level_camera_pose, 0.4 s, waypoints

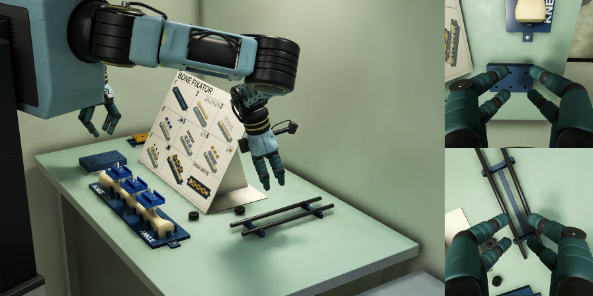R 116 670 1469, 26 96 5, 17 1 -98, 21, tips 18 -19 131, 19 18 131, -19 19 131, -19 -18 131. L -346 655 1778, 1 100 0, -85 0 -53, 24, tips 19 20 131, 19 -20 131, -19 -19 131, -19 20 131. Base. Camera 795, 0 37 93, 100 0 0
R529668617526596505517501402021t500500500i500500500m500500500r500500500 L414664695501600500415500447024t500500500i500500500m500500500r500500500 B500500500

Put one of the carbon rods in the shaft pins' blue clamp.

R548684636530593519553500415022 L414664695501600500415500447025
